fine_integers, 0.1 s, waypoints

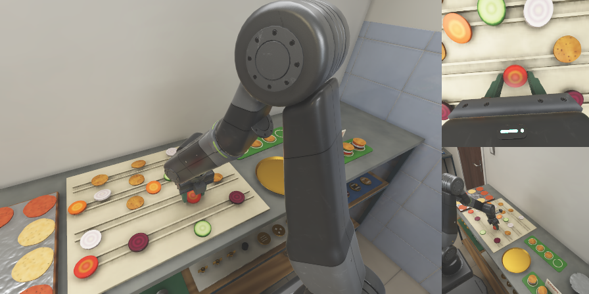R 507 96 33, 21 0 -98, 0 -100 1, 52. Base. Camera 46 276 601, 69 -41 -60, -49 -87 3
50735,9644,3281,31192,53,3273,5250,0,0,0

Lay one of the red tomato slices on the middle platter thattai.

50528,9641,4511,31217,-14,3304,5224,-12,51,-4
